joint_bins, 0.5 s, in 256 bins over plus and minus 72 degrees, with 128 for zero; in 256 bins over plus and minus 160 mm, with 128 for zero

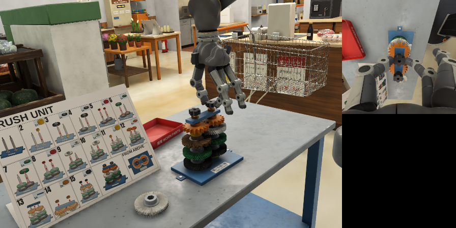R joints 10 24 49 105 -40 71 -165, 496 255 1012, 0 0 -100, -98 -21 0, 27, tips 0 -26 176, 30 95 176, 0 25 179, -30 95 176. Torso joints 720. Base. Camera -225 771 1306, 83 -43 -35, -49 -87 -9

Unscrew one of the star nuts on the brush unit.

128 128 128 128 128 128 128 69 128 121 129 128 141 121 128 137 128 128 141 121 128 128 128 128
